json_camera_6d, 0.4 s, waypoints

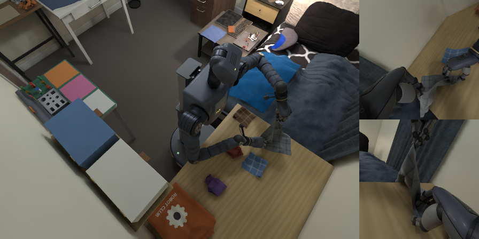R 568 157 1359, 48 23 85, 88 -9 -47, 28, tips 16 26 124, 21 69 125, 4 69 125, -13 70 121, -27 72 110. L 642 -1 1247, 8 55 83, -33 -77 54, 0, tips 14 -46 124, 22 -51 126, 5 -49 125, -12 -47 122, -27 -49 110. Base. Camera 1310, -3 -44 -90
{"right": {"position": [0.568, 0.157, 1.359], "rotation": [0.037, -0.969, 0.245, 0.878, -0.085, -0.471], "gripper": 0.028, "thumb": [0.016, 0.026, 0.124], "index": [0.021, 0.069, 0.125], "middle": [0.004, 0.069, 0.125], "ring": [-0.013, 0.070, 0.121], "little": [-0.027, 0.072, 0.110]}, "left": {"position": [0.642, -0.001, 1.247], "rotation": [-0.941, 0.319, -0.117, -0.329, -0.775, 0.540], "gripper": 0.000, "thumb": [0.014, -0.046, 0.124], "index": [0.022, -0.051, 0.126], "middle": [0.005, -0.049, 0.125], "ring": [-0.012, -0.047, 0.122], "little": [-0.027, -0.049, 0.110]}, "base": [0.000, 0.000, 0.000]}

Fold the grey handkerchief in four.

{"right": {"position": [0.568, 0.169, 1.353], "rotation": [0.038, -0.968, 0.246, 0.877, -0.086, -0.472], "gripper": 0.031, "thumb": [0.014, 0.024, 0.125], "index": [0.021, 0.069, 0.125], "middle": [0.004, 0.069, 0.125], "ring": [-0.013, 0.070, 0.121], "little": [-0.027, 0.073, 0.110]}, "left": {"position": [0.642, -0.001, 1.247], "rotation": [-0.941, 0.319, -0.117, -0.330, -0.775, 0.540], "gripper": 0.000, "thumb": [0.019, -0.077, 0.107], "index": [0.019, -0.030, 0.116], "middle": [0.005, -0.040, 0.120], "ring": [-0.012, -0.048, 0.122], "little": [-0.027, -0.049, 0.110]}, "base": [0.000, 0.000, 0.000]}
